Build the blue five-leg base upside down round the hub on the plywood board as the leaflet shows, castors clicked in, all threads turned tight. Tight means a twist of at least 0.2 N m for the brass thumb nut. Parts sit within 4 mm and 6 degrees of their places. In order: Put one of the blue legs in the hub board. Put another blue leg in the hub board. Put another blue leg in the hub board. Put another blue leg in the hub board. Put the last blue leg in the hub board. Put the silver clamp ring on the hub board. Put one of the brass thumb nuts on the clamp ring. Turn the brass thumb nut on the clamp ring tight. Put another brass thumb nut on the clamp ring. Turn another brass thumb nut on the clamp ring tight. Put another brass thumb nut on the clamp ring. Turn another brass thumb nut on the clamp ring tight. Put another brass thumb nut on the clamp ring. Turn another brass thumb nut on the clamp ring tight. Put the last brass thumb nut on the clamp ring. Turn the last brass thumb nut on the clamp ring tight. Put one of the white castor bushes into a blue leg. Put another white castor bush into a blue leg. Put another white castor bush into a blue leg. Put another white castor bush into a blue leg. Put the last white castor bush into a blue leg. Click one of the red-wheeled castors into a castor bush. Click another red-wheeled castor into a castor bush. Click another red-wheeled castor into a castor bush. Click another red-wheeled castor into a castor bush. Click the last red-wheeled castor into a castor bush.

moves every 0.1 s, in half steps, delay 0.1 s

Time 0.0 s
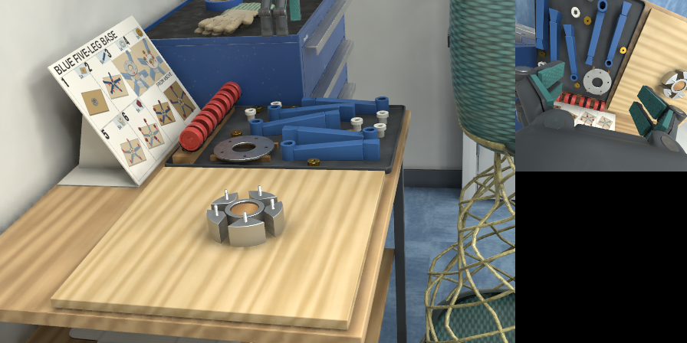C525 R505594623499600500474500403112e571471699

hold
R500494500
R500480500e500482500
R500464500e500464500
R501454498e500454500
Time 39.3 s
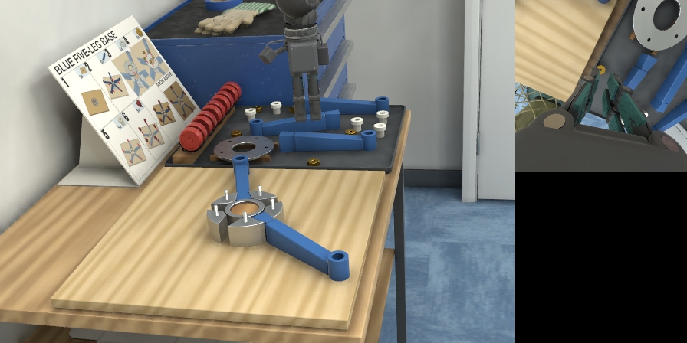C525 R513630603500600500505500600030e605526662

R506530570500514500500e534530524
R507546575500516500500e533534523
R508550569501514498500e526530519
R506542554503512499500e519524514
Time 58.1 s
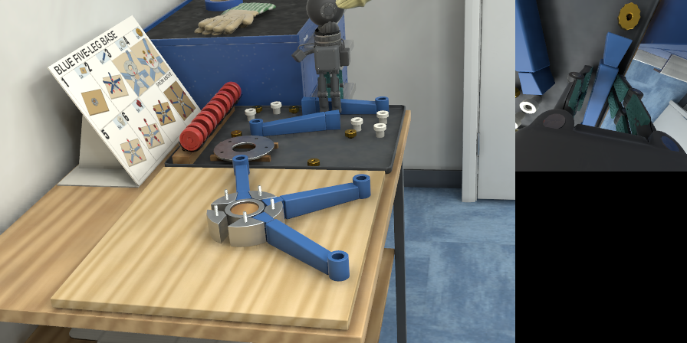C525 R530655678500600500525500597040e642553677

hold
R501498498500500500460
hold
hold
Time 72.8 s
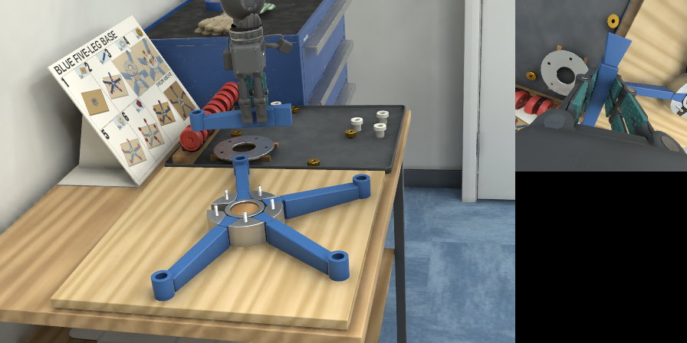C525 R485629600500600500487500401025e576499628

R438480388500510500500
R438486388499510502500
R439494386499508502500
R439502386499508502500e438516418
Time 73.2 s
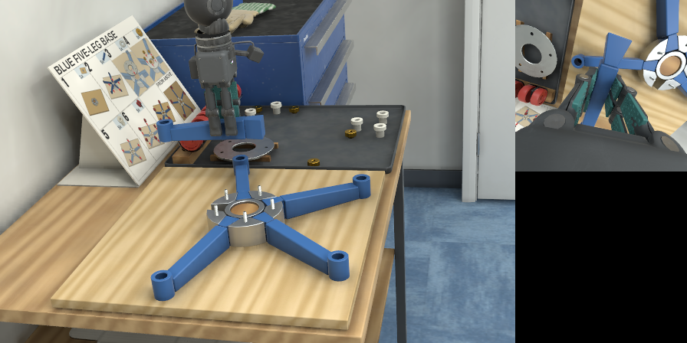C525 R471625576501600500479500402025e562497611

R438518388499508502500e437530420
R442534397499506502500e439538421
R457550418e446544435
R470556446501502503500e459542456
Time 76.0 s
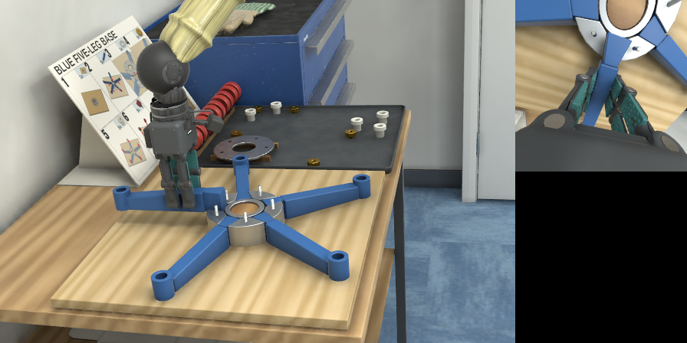C525 R454643544500600500474500404025e540513585

R502510501
R502508501
R500508500
R499508502
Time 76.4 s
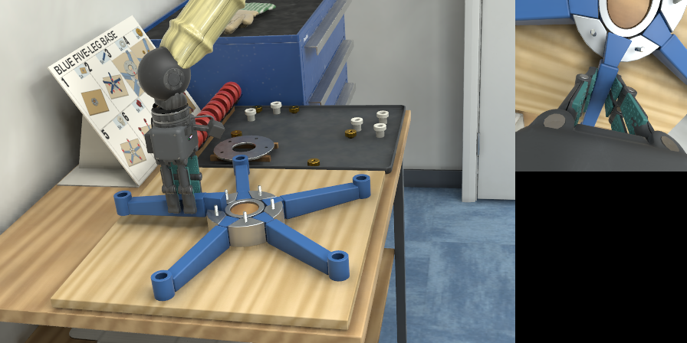C525 R454646544500600500474500404025e539515585

R500510500
R502510501
R502510501
R502508501
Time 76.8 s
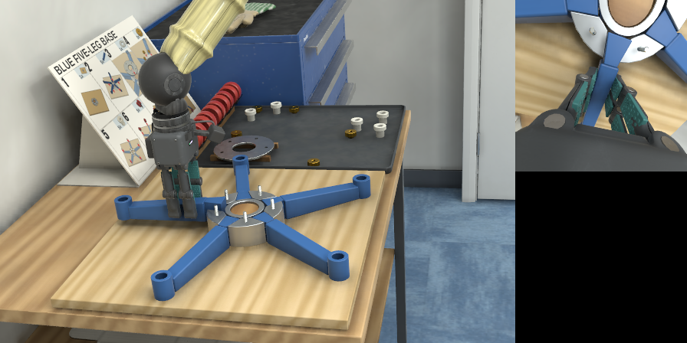C525 R454648544500600500474500404025e538516584

R500508500
R500510500
R502510501e497510508
R502508501e498508506
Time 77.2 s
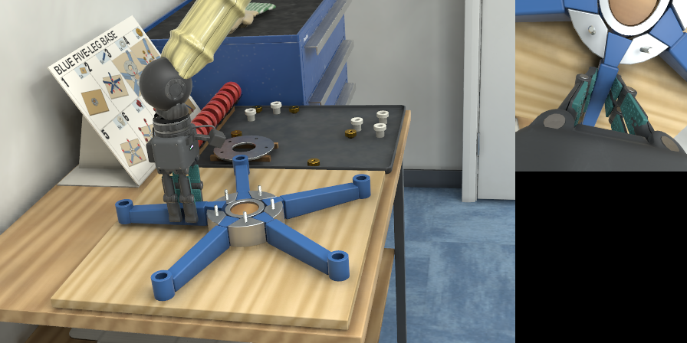C525 R454650544500600500474500403025e537517584

R499504502
hold
hold
R500500500500500500500
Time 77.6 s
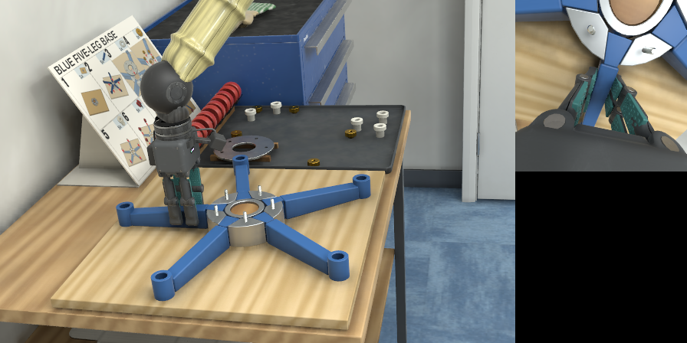C525 R454651544500600500474500404025e537518585

hold
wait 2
R500500500500500500528
hold
R501500503500498500500
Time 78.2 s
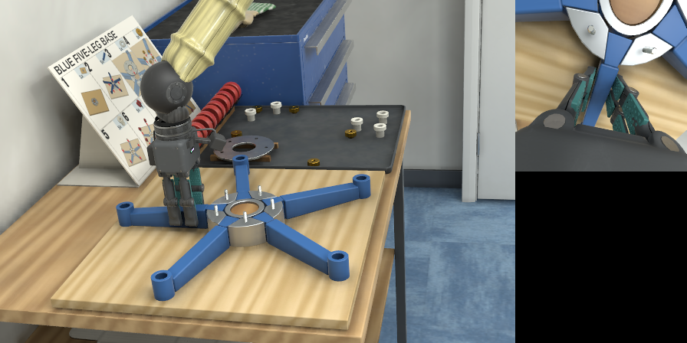C525 R454651544500600500473500404039e537518585

hold
R500492500
R501470498
R505450508
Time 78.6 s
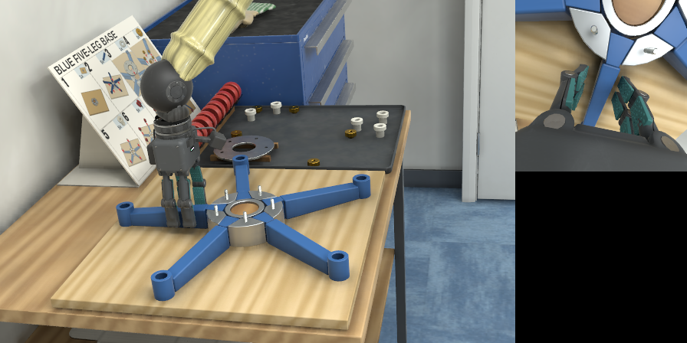C525 R454650544500600500474500403053e537518585

R512438529500504500500
R523440557499516497500e536458544
R535450586496538491500e543464563
R546466607492560486500e545474571
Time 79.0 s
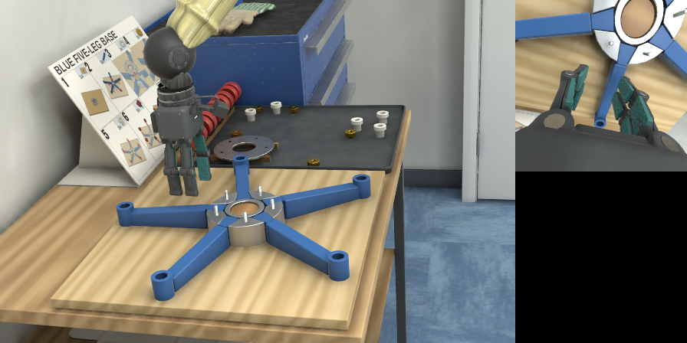C525 R457638553501600499466499406053e543510590

R550480619491574485500e548482578
R552490620489580484500e550490581
R550496619486582484500e554496586
R550504619482582487500e558502591
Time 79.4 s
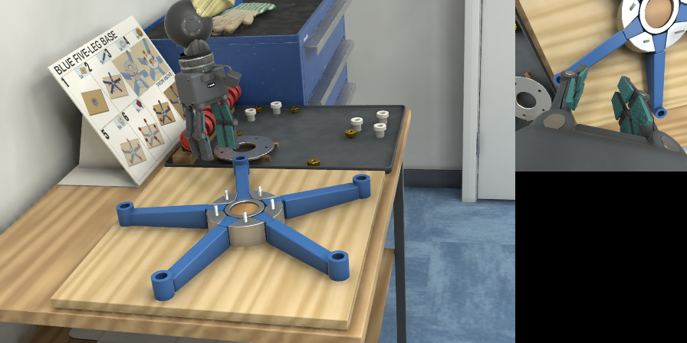C525 R468634578509599488422499438053e554505607

R549510618482582491500e566506594
R550516616483580494500e572510593
R548520615481580497500e577512591
R545526609484570499500e573516584
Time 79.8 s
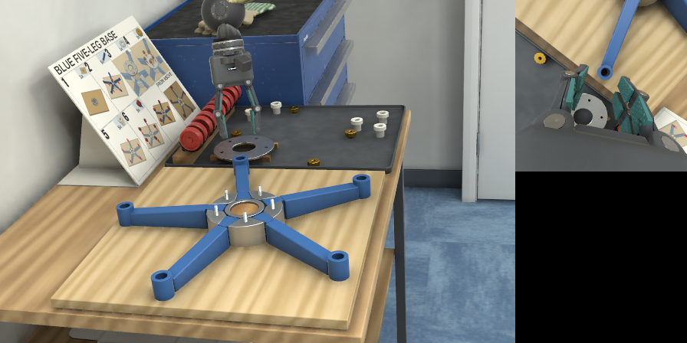C525 R479636603501595470400499495053e569506627

R538532593490548501500
R528536568494526501500
R516534538
R510526518500502500500
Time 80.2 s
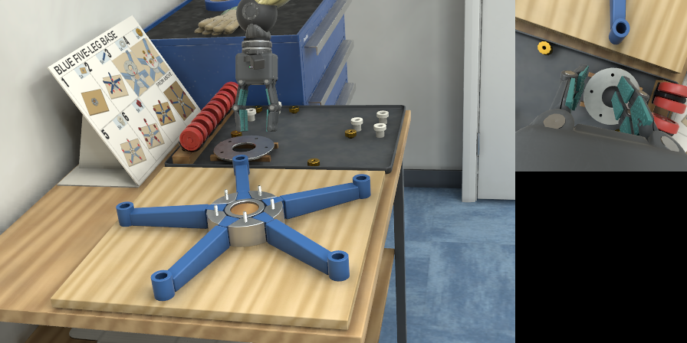C525 R486644621490593464403500526053e582510641

R504512505
hold
hold
hold
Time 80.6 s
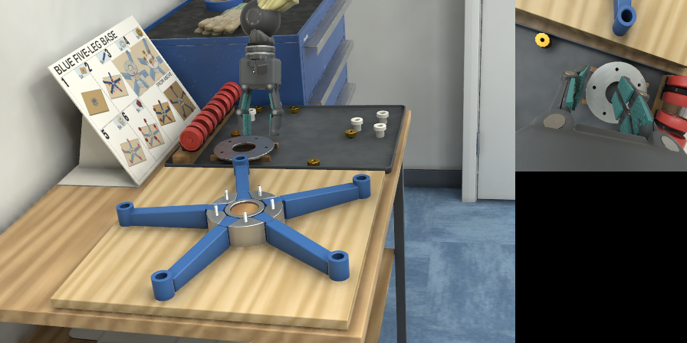C525 R487646623490593464404500526053e582512643

hold
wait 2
R498498496
hold
hold
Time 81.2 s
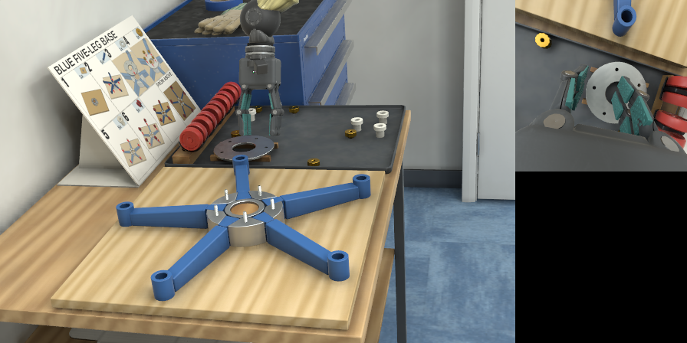C525 R487646622490593464404500526053e582512643

hold
R502506494
R503514492
R502524494
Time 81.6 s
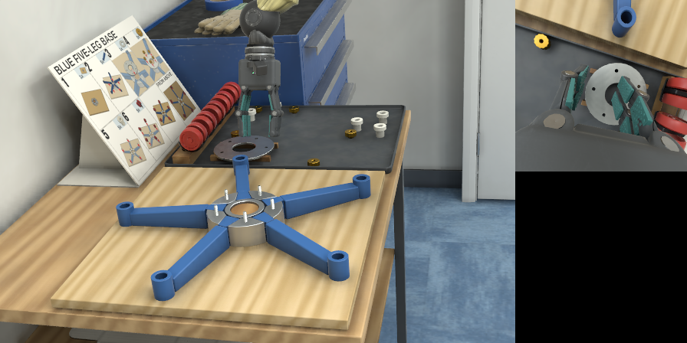C525 R487647622490593464404500526053e581512642

R501530498
R501528498
R500520500
hold
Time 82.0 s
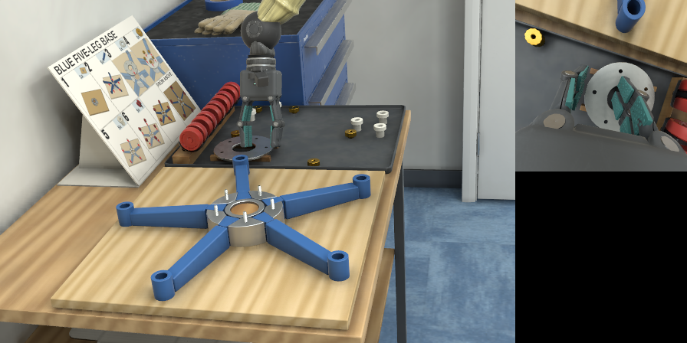C525 R487653621490593464404500526053e579515643

hold
R501498498
hold
R501500498501500498460
R501498498501500498460
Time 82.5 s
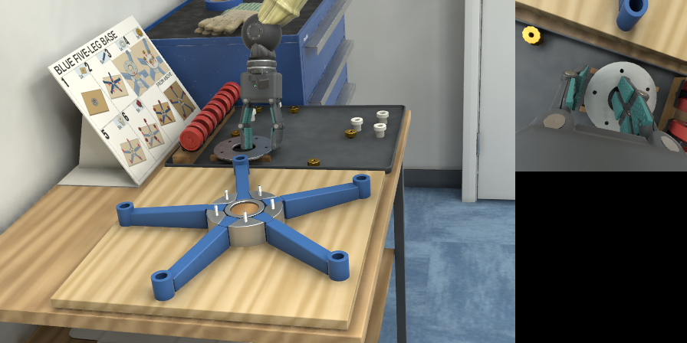C525 R487654621490593464404500526053e579516643

R500498500500500500460
R500500500500500500490
R500498500500500500490
R499478497500500500490e511490502
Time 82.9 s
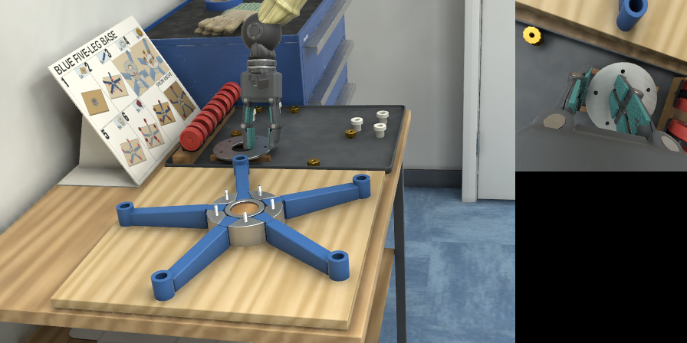C525 R487653621490593464403500526041e579516643

R499452494e517476499
R497426482500496500500e519456488
R496414462500490500500e513450480
R490424430501468498500e495462471
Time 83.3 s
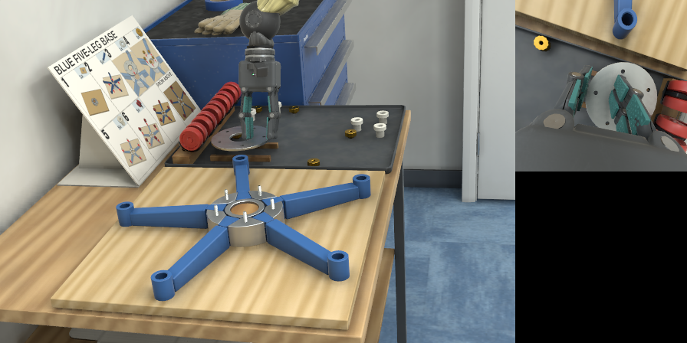C525 R487645620490593464403500525040e582511642

R487440400501444498500
R488458381498430499500
R486470373498424499500
R485480370500422500500e433510441
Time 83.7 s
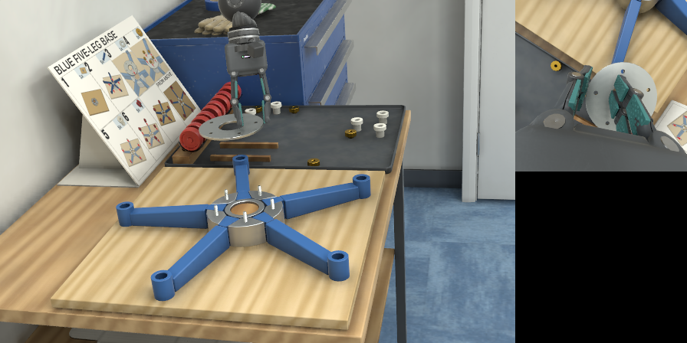C525 R485631601504593463401501490040e577505634

R484486367500422500500e429514436
R485494370497422501500
R486502376497426501500
R490514392499446502500
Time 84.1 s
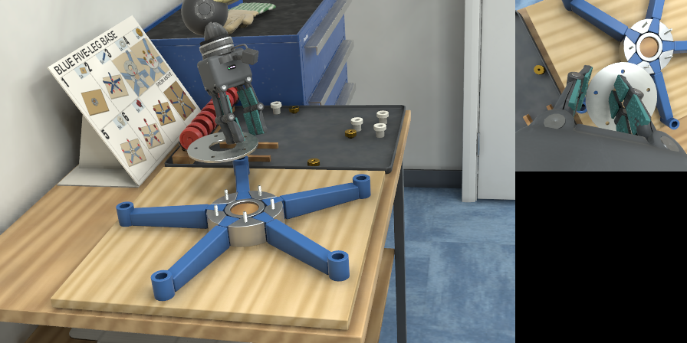C525 R481628573524593472423501436040e561507620

R492522415499468502500e455520448
R494524449499486502500e470524472
R497526479
R499516494497500501500
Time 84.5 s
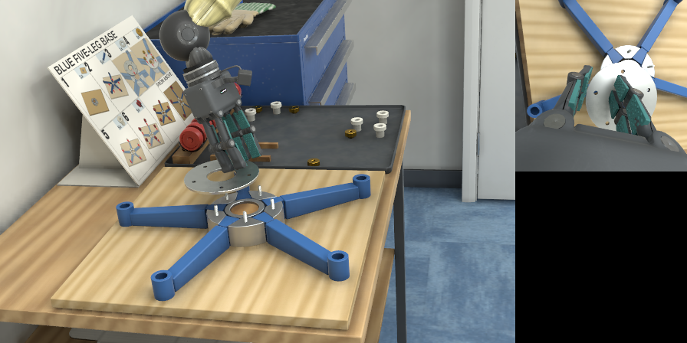C525 R479633555531593481445501417040e551511607

hold
R502498501500500500500
hold
hold
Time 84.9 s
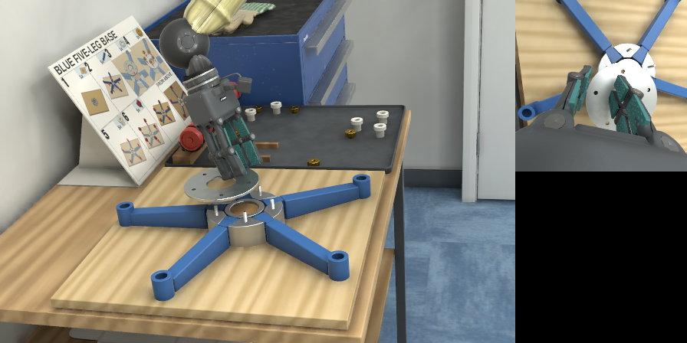C525 R479635554531593480445500416040e550513607

hold
hold
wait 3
R515498488
R528500475499498502500
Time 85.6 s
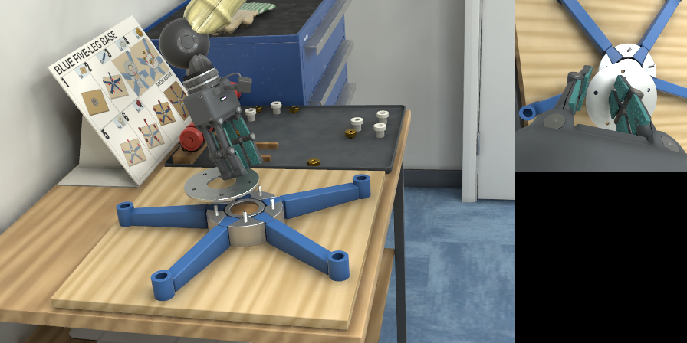C525 R479635554532593480445501417040e550513607

R536500466498498503500
R538502462
R530508471
R518512483497498501500
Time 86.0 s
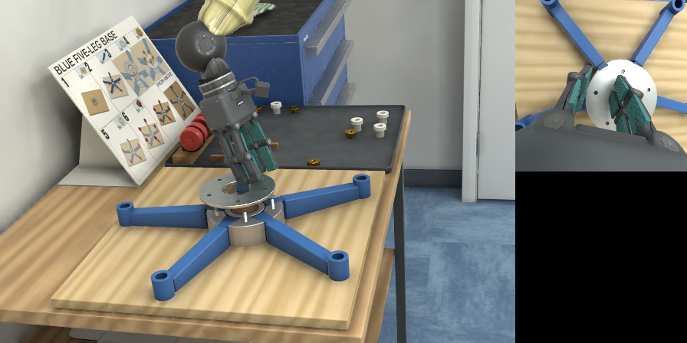C525 R487636547530593480446499416040e551509606

R508508491
hold
hold
hold
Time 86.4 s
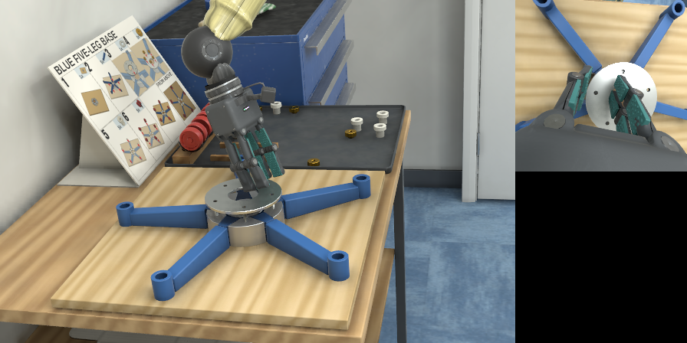C525 R488638545530593479446498416040e551509606

R500498500
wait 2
R500500500
R498502499500502500500
R498506499
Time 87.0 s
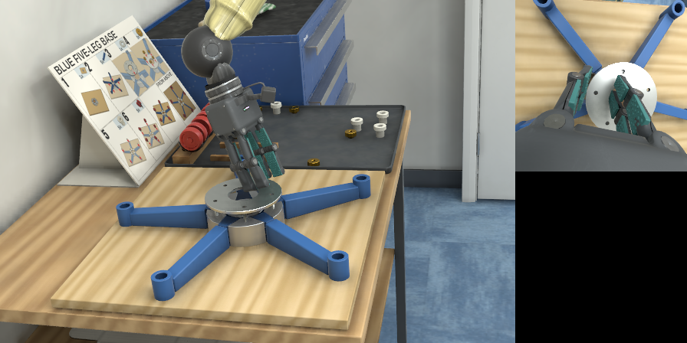C525 R488638545530593479446498416040e551509606

R501508498e496508502
R501508498e496508502
R500508500e496506502
R500510500e497506501
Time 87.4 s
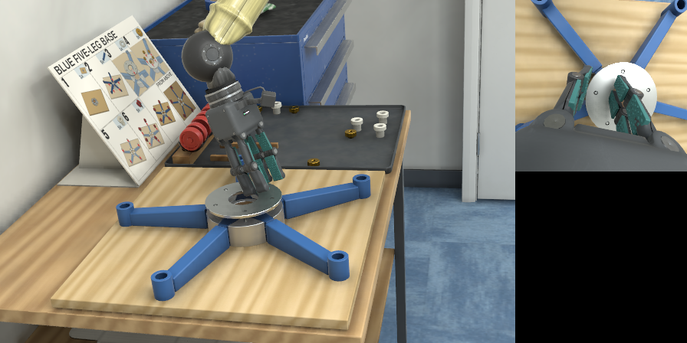C525 R488640545531593479446499416040e550510606

R500510500e496506500
R500510500e496506500
R500508500e497506501
R501510498e497508501
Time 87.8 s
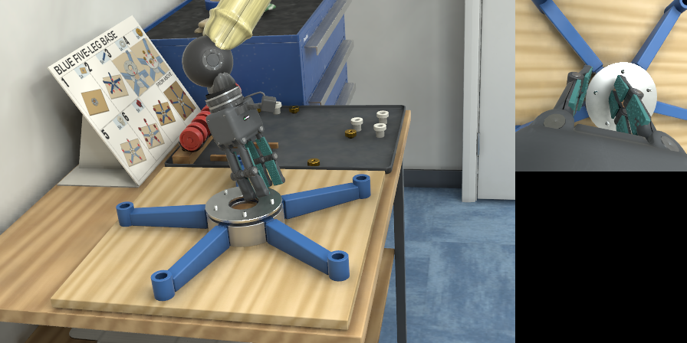C525 R488642545531593479446499416040e549512605

R501508498e497506501
Re497504501
R500498500
hold
